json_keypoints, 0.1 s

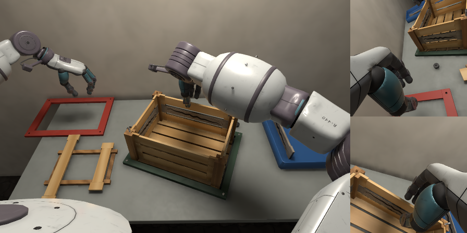R 796 15 224, -1 -1 -100, 100 -2 -1, 35, tips 21 30 153, 30 86 155, 6 86 155. L 725 465 199, -1 0 -100, -64 77 0, 35, tips 22 -31 153, 30 -86 154, 6 -85 154. Base. Camera 191 -175 764, 65 27 -71, 36 -93 -3
{"right": {"points": [796.8, 16.3, 344.4, 768.5, 15.8, 224.5, 823.8, 14.9, 224.2], "thumb": [21.3, 30.1, 153.3], "index": [29.8, 85.7, 154.6], "middle": [6.0, 86.0, 154.7]}, "left": {"points": [725.7, 465.5, 318.9, 707.5, 486.3, 199.0, 742.5, 444.0, 198.9], "thumb": [21.6, -30.5, 153.0], "index": [29.8, -86.1, 154.5], "middle": [5.7, -85.4, 154.1]}, "base": [0.0, 0.0, 0.000]}

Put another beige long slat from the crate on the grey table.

{"right": {"points": [829.1, 14.8, 337.6, 801.4, 14.9, 217.6, 856.5, 13.7, 217.6], "thumb": [21.4, 30.3, 153.3], "index": [29.7, 85.1, 154.5]}, "left": {"points": [725.5, 465.8, 318.0, 707.3, 486.4, 198.0, 742.1, 444.2, 197.9], "thumb": [21.8, -30.6, 153.0], "index": [29.7, -86.3, 154.4], "middle": [5.7, -85.7, 153.9]}, "base": [0.0, -0.1, 0.000]}
